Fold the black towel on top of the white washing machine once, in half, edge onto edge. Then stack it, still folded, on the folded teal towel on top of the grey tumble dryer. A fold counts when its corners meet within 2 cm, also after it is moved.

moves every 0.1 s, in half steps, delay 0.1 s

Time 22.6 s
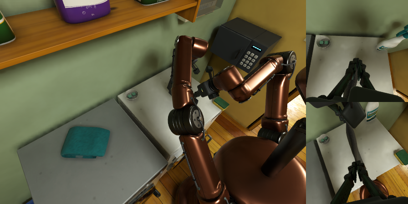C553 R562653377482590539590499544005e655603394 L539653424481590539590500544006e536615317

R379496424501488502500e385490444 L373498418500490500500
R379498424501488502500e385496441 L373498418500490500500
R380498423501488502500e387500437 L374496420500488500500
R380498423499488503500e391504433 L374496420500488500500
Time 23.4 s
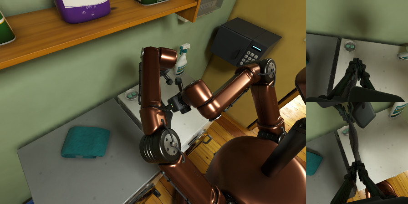C553 R525653355478590536584499554005e620601374 L500653400477590537584500554006e512614293

R474526486501492502500 L427512454500490500500
R521538517 L479528490
R557548544e554502565 L531546525
R579552558e571502575 L562552548
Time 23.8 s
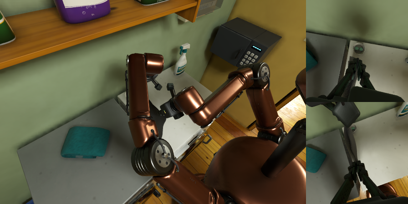C553 R520657352476590537582499557005e613604371 L489655393475590536582499557006e506615285

R583556558e575504575 L581556557
R584560555 L584560560
R582568556 L585566561
R582574556 L585574561
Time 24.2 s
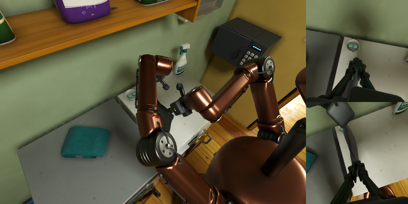C553 R532665361475590536582500557005e624604382 L500664402475590536582500558006e509616291

R581582554 L584580560e529514560
R578586554 L583588558
R577590552 L581594557
R574592552e563534557 L579596556
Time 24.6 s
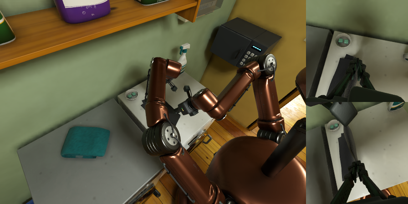C553 R544678370475590536582500557005e634608393 L513676411475590536582500558006e513619300

R572590548 L576596553
R568586546 L573592550
R558572538 L562580543
R547562531 L552566535
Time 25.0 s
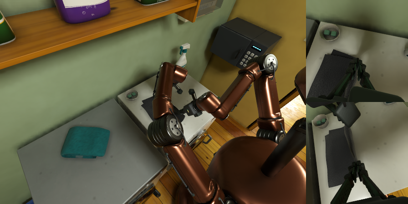C553 R555692377475590536582500557005e644614401 L524691419475590536582500558006e518624310

R536550522 L539554527
R527542516 L529544519
R518528510 L520530513
L512516507
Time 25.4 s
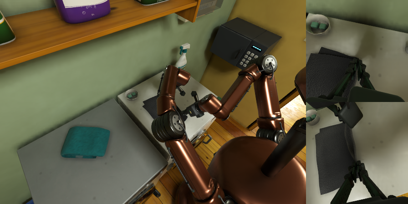C553 R561699381475590536582500557005e649618406 L530700423474590536582500558006e522628317

hold
hold
hold
R501502502
L500500500500500500504
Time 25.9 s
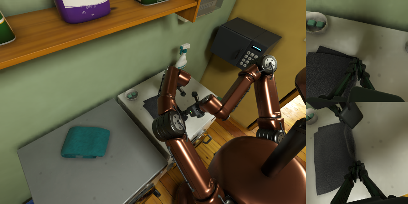C553 R562701381475590536582500557005e650619407 L531701424475590536582500558006e522629318

L498500497
L495500496500500500514
L491502494
L490502492500500500524
L490502492
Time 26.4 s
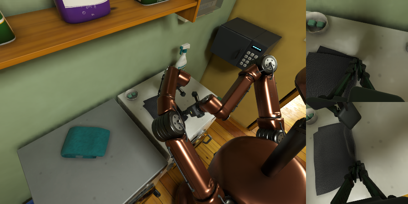C553 R562701382475590536582500557005e650619407 L531701424475590536582500558006e522629318

L490502492e497492492
hold
hold
L499500498499500498500
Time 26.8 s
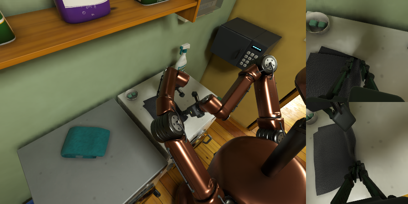C553 R562701382475590536582500557005e650619407 L529702423475590536582500558030e521628317

hold
hold
hold
hold
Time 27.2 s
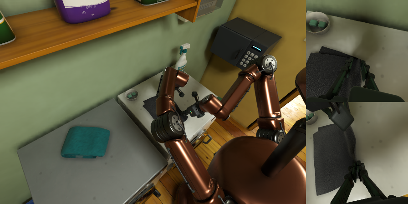C553 R562701382475590536582500557005e650619407 L529702423475590535582500558030e521628317

hold
L500502500
R498502501 L498504501
L498506501
L498506501
R500502500 L499506503500500500497
R505502504 L506504506
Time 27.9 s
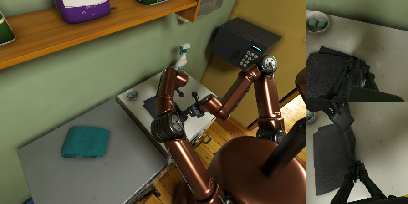C553 R562701382475590536582500557005e650619407 L529702423475590535582500558030e521629317

R513502508 L511502510
R518502512 L519502514
R522502515 L522502515500500500497
R523500516 L523502516
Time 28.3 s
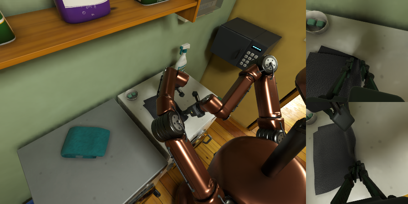C553 R563701382475590536582500557005e652620408 L530703424475590535582500558027e522629318

R520502516 L519502514
R515502512 L515502512
L509502506
R504500502
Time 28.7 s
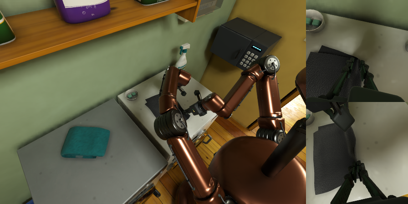C553 R566701385475590536582500557005e656621409 L533703426475590535582500558025e525630320

hold
hold
L499484498
L496466498500500500503
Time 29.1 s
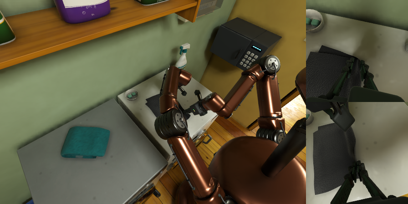C553 R566701385475590536582500557005e656621409 L534703426475590535582500558025e525630321

L489446490500496500500
L477434484500492500510
L461446470500480500500
L447466458499468498510
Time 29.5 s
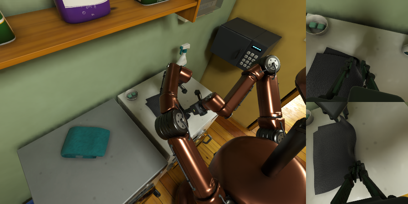C553 R566701385475590536582500557005e656621409 L532695425474590535580500559034e525628319

L436488449499458498500
L428500444499452498509
L424504442499450498500e485484474
L424506442499450498508e487486477
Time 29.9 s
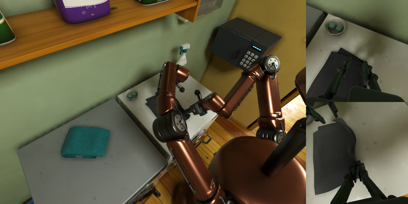C553 R566701385475590536582500557005e656621409 L522693418469591528566500575047e523625315

L430508448499452498500
L437516455499458498500
L447526470499470498500
L452538481
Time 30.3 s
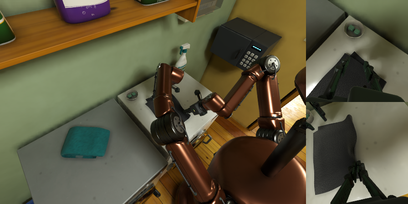C553 R566701385475590536582500557005e656621409 L511695410464591520546499589053e521623312

L462548494498492501500
L472548501
L483534504
L492520503
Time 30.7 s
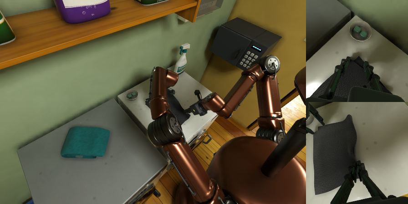C553 R566701385475590536582500557005e656621409 L506701409463591517541500591053e518626312

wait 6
L500502500
hold
L498504501
hold
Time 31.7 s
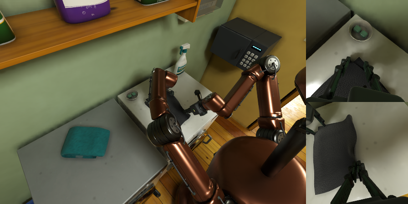C553 R566701385475590536582500557005e656621409 L505703409462591517541500591053e518628313

hold
L498502501500498500492
L502502503499496498500
L503502505499494498490
L504504507499492498500
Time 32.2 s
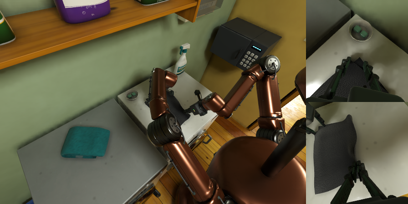C553 R566701385475590536582500557005e656621409 L505703410462591517540500592046e518628314

L504504507500492500490
L505504508500492500490
L505504508500492500500
L505504508500492500497
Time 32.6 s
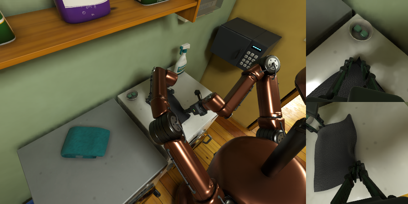C553 R566701385475590536582500557005e656621409 L505704411462591515536500593033e519629316

L504504507500492500500
hold
L502506503
hold
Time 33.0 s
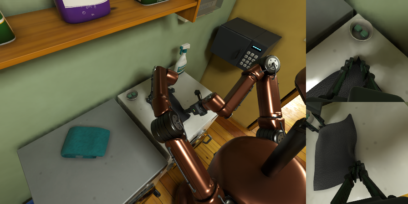C553 R566701385475590536582500557005e656621409 L506704412461591513533500594030e521630317

hold
L501488502
L503472501502502499507
L507466503502514499500
L510470505502528499511
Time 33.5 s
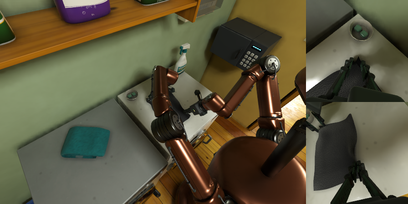C553 R566701385475590536582500557005e656621409 L506703412461591513533500594033e521629318

L515480505502540499500
L517490508502546499509
L517496508501550497500
L519496507502550496509
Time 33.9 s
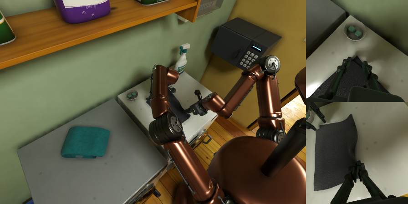C553 R566701385475590536582500557005e656621409 L508699413465591520548499588047e519627314

L517498508502552496500
L518498510503550498509
L520500508502552499500
L520498508502550499509e474508474
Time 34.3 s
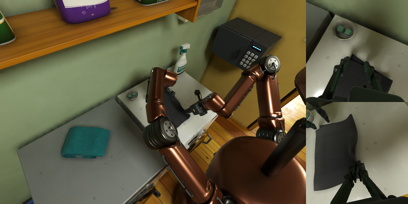C553 R566701385475590536582500557005e656621409 L510699414473592529570498572060e513629309

L520498508502550499500
L517498508503550498509
L517500508502550496500
L514504507502548496500
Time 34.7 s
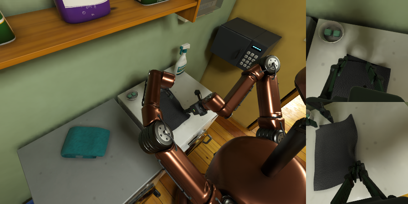C553 R566701385475590536582500557005e656621409 L513698415482591536586497551072e509630306

L512512511501538497500
L509522513502526499500
L506522513
hold
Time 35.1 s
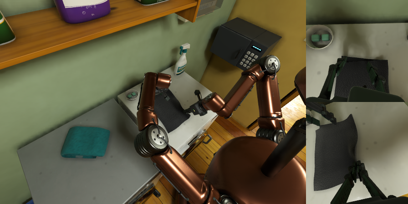C553 R566701385475590536582500557005e656621409 L515700417492591540595495530075e505635305

hold
hold
hold
hold
hold
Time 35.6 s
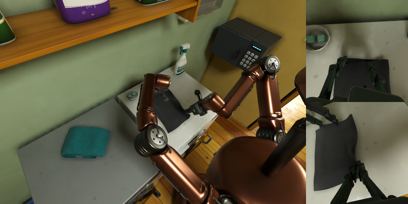C553 R566701385475590536582500557005e656621409 L516702418493591541596495528075e505636306

hold
L502500499
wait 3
L502500503500498500505
L504502507500496500513
L505506511498492501500
L507508514499490503510
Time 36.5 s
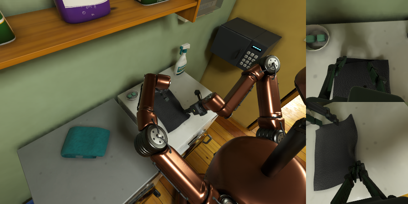C553 R566701385475590536582500557005e656621409 L516702418493591541596495529082e505636306

L507508514499490503500
L506506513499492503500
L505504508500494500500
hold
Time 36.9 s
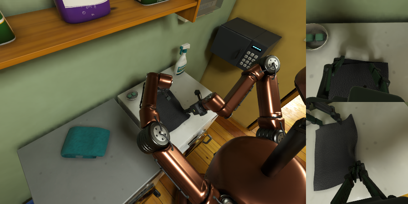C553 R566701385475590536582500557005e656621409 L517703421490591540594496533092e508636309

hold
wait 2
L500502500
L498504501
L499508503
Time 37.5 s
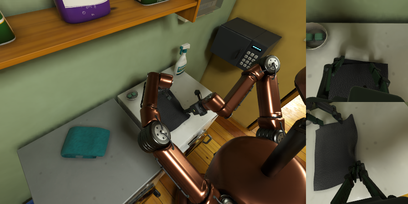C553 R566701385475590536582500557005e656621409 L517704421489591539594496535092e508636310

L499508503
L501510504
L499508503500500500505
L501508504498498501500
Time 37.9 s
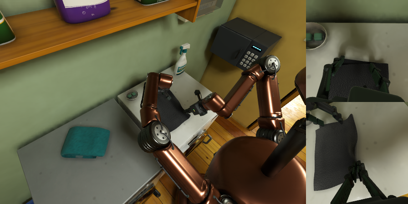C553 R566701385475590536582500557005e656621409 L517704421489591540594496535092e508637310

L503508505498496501510
L504508507498494501500
L507506507501492502505
L507506507501492502500
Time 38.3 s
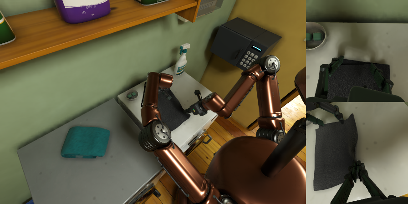C553 R566701385475590536582500557005e656621409 L517705422488591539593496536102e509637311

L505506508501492502506
L505506508500494500500
L505506508500494500506
L505504508500494500500
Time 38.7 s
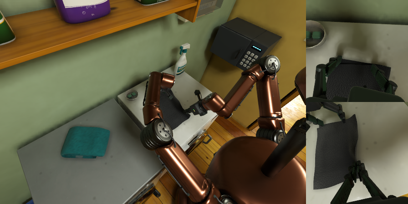C553 R566701385475590536582500557005e656621409 L518706423486591539592497540112e511637313

L505504508500494500500
hold
L502504503500498500497
L501504502500498500500
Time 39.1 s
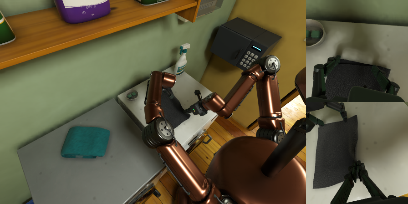C553 R566701385475590536582500557005e656621409 L519706425485591538590497543118e513637314

L501504502500498500508
hold
hold
hold
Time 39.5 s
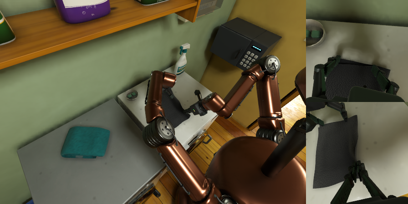C553 R566701385475590536582500557005e656621409 L519706425485591538590497543117e513637315

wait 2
L500488500
L502472499500500500493
L513450498499498503500
L530436495497496507490
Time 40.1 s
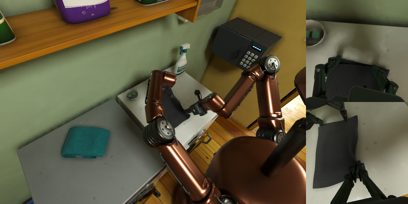C553 R566701385475590536582500557005e656621409 L519704425485591538590497543112e513637315

L558438491493492514489
L582452487488488522479
L600464485487486528500
L609472484486484530479
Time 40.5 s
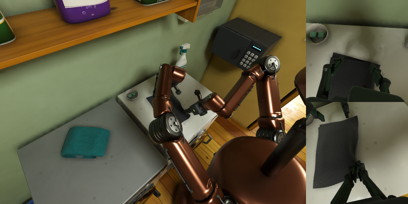C553 R566701385475590536582500557005e656621409 L528696424477591534588505547090e519630317

L608474482485484531500
L605482481485484531489e628466550
L591502481485486531500
L573524483484492530500
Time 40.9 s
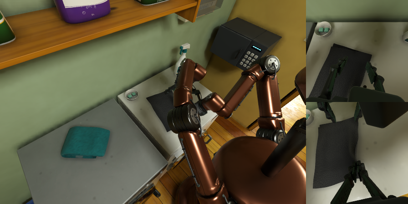C553 R566701385475590536582500557005e656621409 L544692421459588524582523553070e537623324

L548540485483496525500
L528546489487498520500
L513536491
L506520494495500508500
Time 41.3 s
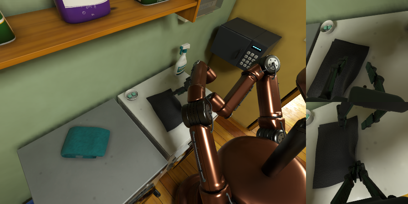C553 R566701385475590536582500557005e656621409 L552698419447583516576538553070e551624330

hold
hold
hold
hold
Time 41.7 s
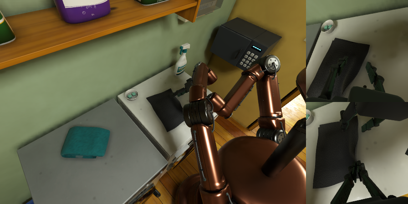C553 R566701385475590536582500557005e656621409 L552699418445582515575541552070e553625331

L505502492496496491503
L506504484491492482507
L508504476485488474500
L508506468481486467500
L508508464479486464500
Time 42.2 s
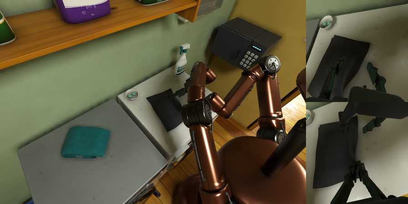C553 R566701385475590536582500557005e656621409 L553700417450586510576537553077e551627332

L508510461478486459495
L506512458478488459500
L506512458478488459485
L502512463481490464500
